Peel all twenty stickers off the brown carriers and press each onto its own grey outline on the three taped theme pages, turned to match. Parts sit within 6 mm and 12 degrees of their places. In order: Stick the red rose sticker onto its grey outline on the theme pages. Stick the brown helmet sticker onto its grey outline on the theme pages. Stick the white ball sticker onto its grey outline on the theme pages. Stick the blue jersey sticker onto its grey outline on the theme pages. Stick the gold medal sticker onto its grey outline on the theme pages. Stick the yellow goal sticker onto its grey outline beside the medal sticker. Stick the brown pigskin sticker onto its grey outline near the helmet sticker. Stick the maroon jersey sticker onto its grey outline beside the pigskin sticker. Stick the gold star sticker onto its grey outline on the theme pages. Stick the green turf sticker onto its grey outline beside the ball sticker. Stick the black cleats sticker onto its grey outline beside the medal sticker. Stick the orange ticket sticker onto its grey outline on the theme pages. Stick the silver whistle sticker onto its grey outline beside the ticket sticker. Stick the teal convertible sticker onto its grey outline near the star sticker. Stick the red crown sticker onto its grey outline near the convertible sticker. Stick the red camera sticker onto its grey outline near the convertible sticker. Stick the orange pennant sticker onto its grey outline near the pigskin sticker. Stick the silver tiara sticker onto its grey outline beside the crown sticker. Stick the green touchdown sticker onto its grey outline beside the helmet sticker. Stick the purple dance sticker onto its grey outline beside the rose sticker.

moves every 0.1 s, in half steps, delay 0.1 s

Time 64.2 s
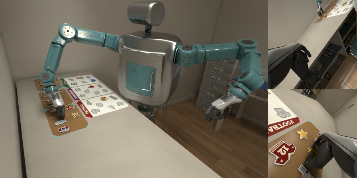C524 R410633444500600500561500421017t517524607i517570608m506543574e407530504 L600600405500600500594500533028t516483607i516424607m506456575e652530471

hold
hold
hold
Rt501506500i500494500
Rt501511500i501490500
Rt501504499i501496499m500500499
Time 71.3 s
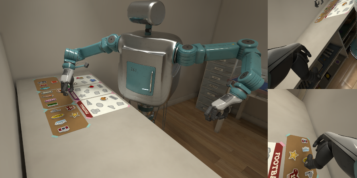C524 R424602450501600493497493400019t517523606i517571608m507543574e405572546 L600600405500600500594500533028t516483607i516424607m506456575e652530471

R545492499508476503500
R526494498504486501500
R511498500502494501500
hold
hold
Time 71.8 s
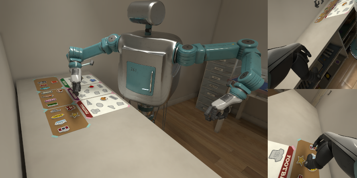C524 R435600450500600500516500401019t517523606i517571608m507543574e405574538 L600600405500600500594500533028t516483607i516424607m506456575e652530471

R482508496501492498500
R465520492501482498500
R449540489500472500500
R439556487500464500500
R433570485498462499500
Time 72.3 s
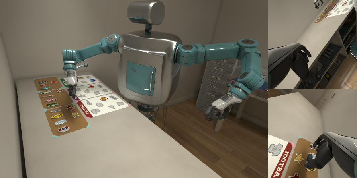C524 R428605449500600501528500404019t517523606i517571608m507543574e405574539 L600600405500600500594500533028t516483607i516424607m506456575e652530471

R434578483498462499500
R441576486499468502500
R453566488499474502500
R468548493499482502500
R480532495499488502500
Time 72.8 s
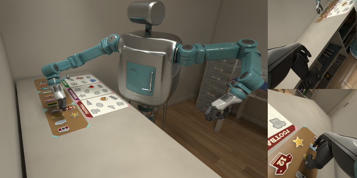C524 R412624445501600500556500417019t517523606i517571608m507543574e407579533 L600600405500600500595500533028t516483607i516424607m506456575e652530471

R490516499
hold
R500500500
hold
hold
hold
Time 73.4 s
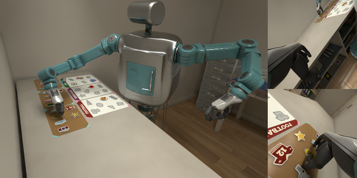C524 R410628444500600500561500421019t517523606i517571608m507543574e408580531 L600600405500600500594500533028t516483607i516424607m506456575e652530471

Re513520494
Re523536489
Re528542486
R500500500e529540485
Re529538483
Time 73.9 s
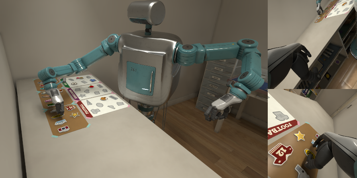C524 R410628444501600500561500420019t517523606i517571608m507543574e412586529 L600600405500600500595500533028t516483607i516424607m506456575e652530470

Re527532482
hold
hold
hold
R502512501
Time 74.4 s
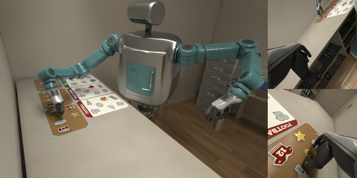C524 R410628444500600500561500420019t517523606i517571608m507543574e418593526 L600600405500600500594500533028t516483607i516424607m506456575e652530471

R504522501502498501500
R502524501
R500520500
R500518500
R502512501
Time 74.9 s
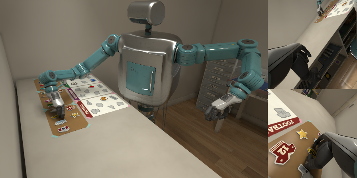C524 R410633444500600501561501421019t517523606i517571608m507543574e418594526 L600600405500600500594500533028t516483607i516424607m506456575e652530471

R502506501
hold
R500502500
hold
Rt500503500i500498501
Rt501508500i501492501
Rt500508500i500496500
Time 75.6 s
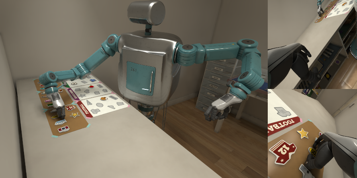C524 R410634444500600501561500421017t517524606i517570607m507543574e419594526 L600600405500600500594500533028t516483607i516424607m506456575e652530471

Rt500504499i501496499m500500499
Rt500508496i501493496m500500497
Rt501514493i502487493
Rt501515493m500500497
R500498500t502516493i503485493m500500497
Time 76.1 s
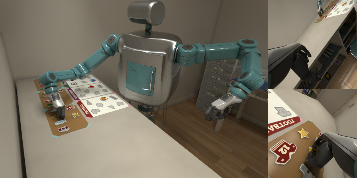C524 R410634445500600501561501421010t518529606i518565607m507543571e419594526 L600600405500600500595500533028t516483607i516424607m506456575e652530471

R501496498m500500497
R501492498m500500497
R501490498t501516492m500500497
R500490500
R500492500m500500497
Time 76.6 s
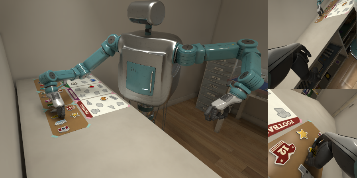C524 R410633444500600501561500421009t518529607i518564608m507543566e419594526 L600600405500600500594500533028t516483607i516424607m506456575e652530471

R500490500
R500484500
R499476502m500501499
R498472506
R493478527500508500500
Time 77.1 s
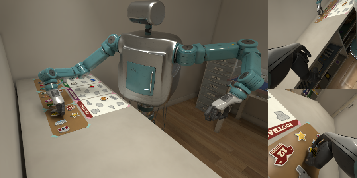C524 R410628445500600501561501421009t518530607i518564608m507544564e418593526 L600600405500600500594500533028t516483607i516424607m506456575e652530471

R487484555500516500500
R481488584500524500500
R476488606500530500500e505494620
R474490616500532500500e515488628
R476490617500532500500e522480626
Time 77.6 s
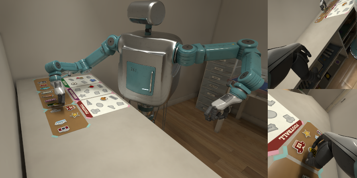C524 R406624465500600500544500410009t518530607i518564608m507544563e417592546 L600600405500600500595500533028t516483607i516424607m506456575e652530471

R474492616501532498500e533478617
R474494616501532498500e549488604
R474496618502534501500e565500588
R474498618503534499500
R474498618503532499500
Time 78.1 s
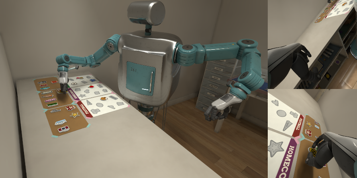C524 R399621496500600500515500401009t518530607i518564608m507544563e428588576 L600600405500600500594500533028t516483607i516424607m506456575e652530471

R474500618503532499500
R474502618502534501500
R476506619502534501500
R476506619501534498500
R473508620501534498500
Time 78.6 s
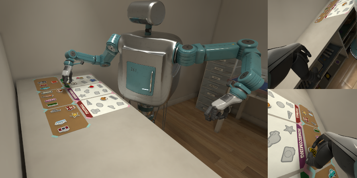C524 R392621528500600500484500401009t518530607i518564608m507544563e448590590 L600600405500600500594500533028t516483607i516424607m506456575e652530471

R474508618503534499500
R474510618503532499500
R474510618502532501500
R475512614500532500500
R481512597500528500500
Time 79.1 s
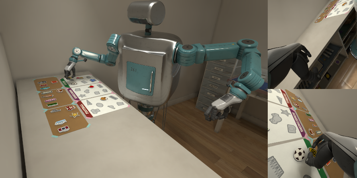C524 R384623563500600500452500412009t518530607i518564608m507544563e461588595 L600600405500600500594500533028t516483607i516424607m506456575e652530471

R484510577502522501500
R488508553502516501500
R493508533502510501500
R497504516
hold
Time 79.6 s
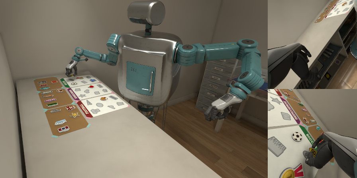C524 R381625576500600500441500419009t518530607i518564608m507544563e462588596 L600600405500600500594500533028t516483607i516424607m506456575e652530471

hold
hold
hold
R501512498
R499524497
R498528499498502499500
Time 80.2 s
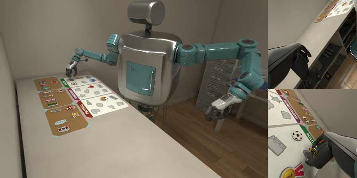C524 R381628576500600500441500419009t518530607i518564608m507544563e463588596 L600600405500600500594500533028t516483607i516424607m506456575e652530471

R500526500
R500524500
R501522498
R500518500
R500514500
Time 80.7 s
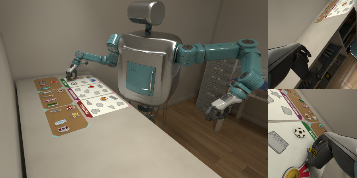C524 R381633575500600499441500420009t518530607i518564608m507544563e463590594 L600600405500600500595500533028t516483607i516424607m506456575e652530471

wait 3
R500504500500500500500t500509496i501492496
Rt500501500i500499500
R500502500t500499500i500501500
R499500502t500498500i500502500
R499494502t500497500i500503500
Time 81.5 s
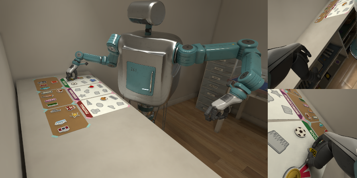C524 R381634575500600500441500420010t518529607i518565608m507544563e463591594 L600600405500600500595500533028t516483607i516424607m506456575e652530471

R500488500t500496500i500503500
R499484497i500503500m500500501
R496486492t499498500i499502500m500499506
R488496481m500500506
R483506471t499500500i499500500m500500506
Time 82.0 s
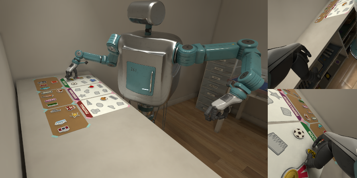C524 R381631575500600500441500420016t518525607i518569608m507544565e462590595 L600600405500600500594500533028t516483607i516424607m506456575e652530471

R488512479m500500505
R496512492m500500504
R500510500m500500503
R500504500
R500498500
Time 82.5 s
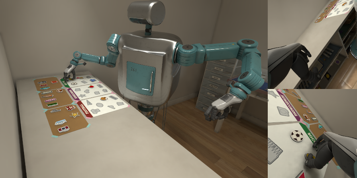C524 R378633571500600500441500420016t517525606i517569608m507544573e460591593 L600600405500600500594500533028t516483607i516424607m506456575e652530471

R497492503
R485492512
R474498519
R478506514
R492510506
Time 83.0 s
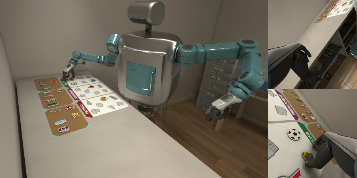C524 R375632573500600500441500420016t517525606i517569608m507544574e457590593 L600600405500600500595500533028t516483607i516424607m506456575e652530471

R499508502
hold
R500498500
R497492501
R485492512
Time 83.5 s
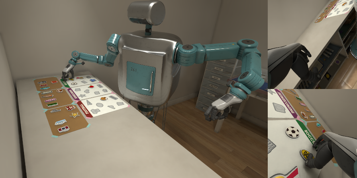C524 R374633574500600500441500420016t517525606i517569608m507544574e456589593 L600600405500600500594500533028t516483607i516424607m506456575e652530471

R474498521
R480506514
R492510506
R500508500
hold
